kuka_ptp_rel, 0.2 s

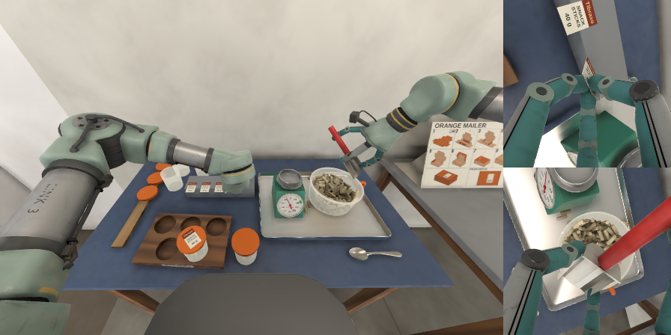R joints 125 59 -120 97 -83 74 -126, 538 -300 1049, 27 37 -89, 73 -68 -7, 88, tips 0 -11 147, 67 40 145, -53 42 145. L joints 99 18 -108 112 -152 101 82, 548 65 914, 54 13 -83, 80 21 56, 0, tips 0 11 144, 5 -2 144, -7 -3 144. Torso joints 324. Base. Head 0 40. Camera 111 -1 1368, 76 0 -65, 0 -100 0

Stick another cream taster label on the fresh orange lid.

R: PTP_REL {A1 -0.08, A2 -0.04, A3 0.00, A4 0.06, A5 -0.04, A6 -0.12, A7 0.13}
R: GRIP(73.7)
L: PTP_REL {A1 2.48, A2 -7.19, A3 -0.39, A4 2.73, A5 3.67, A6 10.04, A7 13.39}
L: SET_thumb({thumb_x 0.0, thumb_y -1.3, thumb_z -0.6})
L: SET_index({index_x -2.3, index_y 1.2, index_z -1.6})
L: SET_middle({middle_x 1.7, middle_y 1.2, middle_z -0.7})
